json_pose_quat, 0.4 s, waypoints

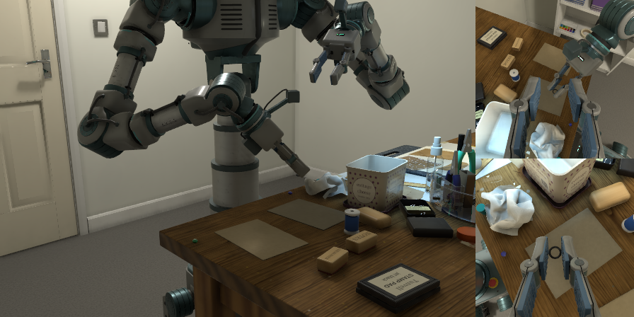R 413 -90 93, 24 65 -72, 93 -36 -1, 15. L 395 -9 277, 36 -75 -55, -88 -47 7, 34. Camera 1152 -687 358, -83 50 -25, 52 85 -2
{"right": {"position": [0.413, -0.090, 0.093], "rotation": [0.212, -0.765, -0.526, -0.305], "gripper": 0.015}, "left": {"position": [0.395, -0.009, 0.277], "rotation": [0.270, 0.764, -0.437, 0.390], "gripper": 0.034}}

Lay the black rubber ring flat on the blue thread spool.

{"right": {"position": [0.503, -0.104, 0.102], "rotation": [0.188, -0.806, -0.452, -0.331], "gripper": 0.012}}
